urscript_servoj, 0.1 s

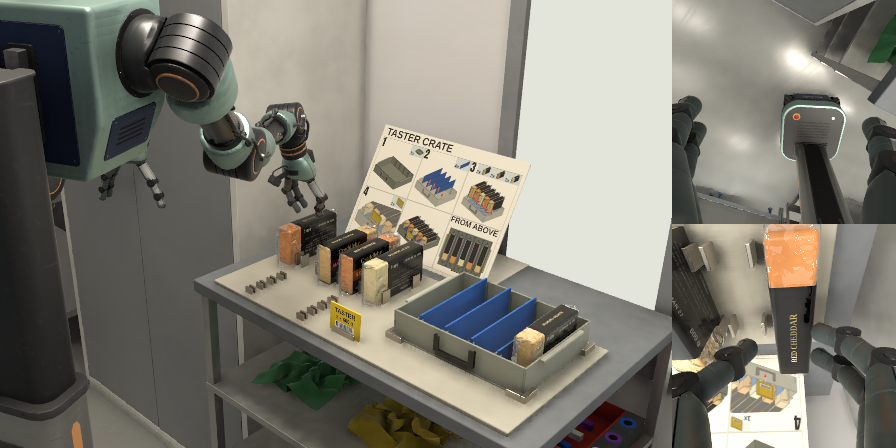R joints 42 -11 48 -17 -76 -58, 678 -159 133, 26 -12 -96, 39 92 -1, 43, tips 0 -30 145, 12 30 147, -12 30 147. L joints 21 -4 88 -4 -110 90, 524 216 160, -1 0 -100, 0 -100 0, 126, tips 0 75 145, 12 -74 147, -12 -74 147. Torso joints 904. Base. Camera -911 -841 843, 86 33 -40, 36 -93 1
servoj([0.7275, -0.1928, 0.8377, -0.3003, -1.3290, -1.0193]) # right
rq_move(167) # right
set_thumb([0.000, -0.030, 0.145]) # right
set_index([0.012, 0.030, 0.147]) # right
set_middle([-0.012, 0.030, 0.147]) # right
servoj([0.3749, -0.0666, 1.5436, -0.0708, -1.9228, 1.5720]) # left
rq_move(0) # left
set_thumb([0.000, 0.075, 0.145]) # left
set_index([0.012, -0.074, 0.147]) # left
set_middle([-0.012, -0.074, 0.147]) # left
set_torso([0.904])
set_base([0.000, 0.000, 0.0000])

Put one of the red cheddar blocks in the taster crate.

servoj([0.7506, -0.2071, 0.7918, -0.3109, -1.3032, -0.9981]) # right
servoj([0.3741, -0.0668, 1.5456, -0.0703, -1.9240, 1.5721]) # left
set_base([0.000, 0.000, 0.0002])
